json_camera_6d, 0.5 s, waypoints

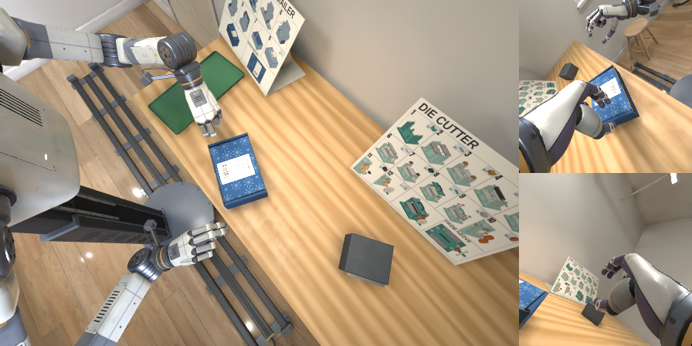R -104 157 620, 90 -18 39, 29 -41 -86, 51, tips 15 14 124, 24 80 125, 6 80 125, -10 40 66, -21 39 60. L -160 -144 723, 7 31 95, -40 -86 31, 37, tips 15 -21 125, 24 -73 126, 7 -73 126, -10 -40 66, -21 -39 59. Base. Camera 798, -7 -31 -95
{"right": {"position": [-0.104, 0.157, 0.620], "rotation": [-0.318, -0.892, 0.322, 0.286, -0.414, -0.864], "gripper": 0.051, "thumb": [0.015, 0.014, 0.124], "index": [0.024, 0.080, 0.125], "middle": [0.006, 0.080, 0.125], "ring": [-0.010, 0.040, 0.066], "little": [-0.021, 0.039, 0.060]}, "left": {"position": [-0.160, -0.144, 0.723], "rotation": [-0.915, 0.398, -0.061, -0.397, -0.864, 0.311], "gripper": 0.037, "thumb": [0.015, -0.021, 0.125], "index": [0.024, -0.073, 0.126], "middle": [0.007, -0.073, 0.126], "ring": [-0.010, -0.040, 0.066], "little": [-0.021, -0.039, 0.059]}, "base": [0.000, 0.000, 0.000]}

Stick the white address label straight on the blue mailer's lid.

{"right": {"position": [-0.104, 0.157, 0.620], "rotation": [-0.317, -0.892, 0.322, 0.286, -0.414, -0.864], "gripper": 0.051, "thumb": [0.015, 0.014, 0.124], "index": [0.024, 0.080, 0.125], "middle": [0.006, 0.080, 0.125], "ring": [-0.010, 0.040, 0.066], "little": [-0.021, 0.039, 0.059]}, "left": {"position": [-0.179, -0.208, 0.718], "rotation": [-0.889, 0.451, -0.082, -0.454, -0.837, 0.306], "gripper": 0.052, "thumb": [0.015, -0.013, 0.125], "index": [0.024, -0.079, 0.126], "middle": [0.007, -0.081, 0.126], "ring": [-0.010, -0.040, 0.066], "little": [-0.021, -0.039, 0.059]}, "base": [0.000, 0.000, 0.000]}
